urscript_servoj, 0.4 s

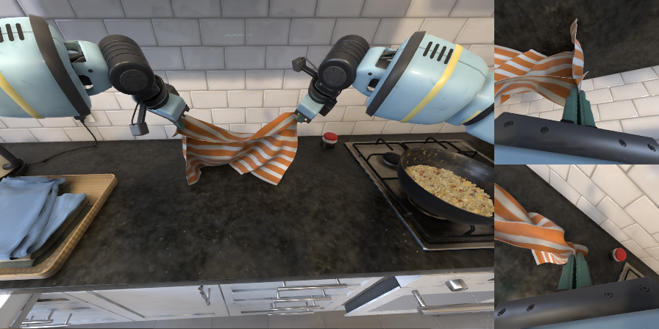R joints 118 33 -90 87 73 -73 3, 640 -164 1155, 57 8 -82, 68 -61 42, 3. L joints 132 39 -109 97 83 -64 -145, 603 193 1156, 55 -7 -83, 39 90 18, 2. Torso joints 482. Base. Head 0 42. Camera 142 0 1411, 74 0 -67, 0 -100 0
servoj([2.0518, 0.5823, -1.5738, 1.5225, 1.2824, -1.2719, 0.0534]) # right
rq_move(249) # right
servoj([2.3069, 0.6791, -1.8976, 1.6906, 1.4550, -1.1229, -2.5368]) # left
rq_move(249) # left
set_torso([0.482])
set_base([0.000, 0.000, 0.0000])
set_head([0.0007, 0.7316])

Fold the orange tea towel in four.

servoj([2.1028, 0.5899, -1.5771, 1.5384, 1.2378, -1.2507, 0.1435]) # right
rq_move(255) # right
servoj([2.3314, 0.6608, -1.8902, 1.6220, 1.4014, -1.0779, -2.6644]) # left
rq_move(255) # left
set_torso([0.481])
